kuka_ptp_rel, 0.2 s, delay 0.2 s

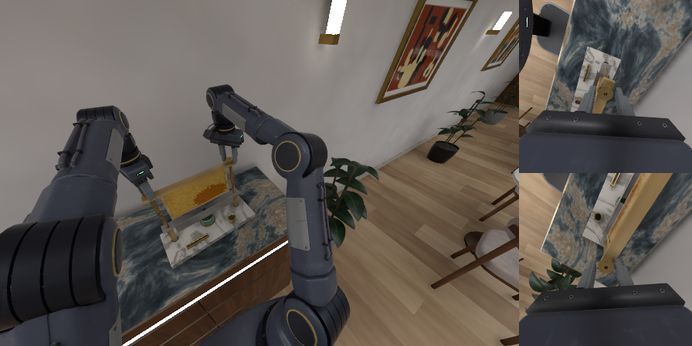R joints -7 36 5 50 -23 98 58, 565 -233 300, 0 0 -100, 77 64 0, 35. L joints -50 49 -55 52 18 96 -61, 536 55 299, 0 0 -100, 93 37 0, 35. Torso joints 584. Base. Camera 46 -46 687, 65 -40 -65, -53 -85 0

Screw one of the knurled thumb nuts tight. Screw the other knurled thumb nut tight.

R: PTP_REL {A1 1.95, A2 0.20, A3 4.24, A4 -0.14, A5 -2.33, A6 0.73, A7 -22.07}
L: PTP_REL {A1 -0.83, A2 1.22, A3 -3.67, A4 -0.10, A5 2.88, A6 0.78, A7 21.74}
SET_torso({t1 -1.0})
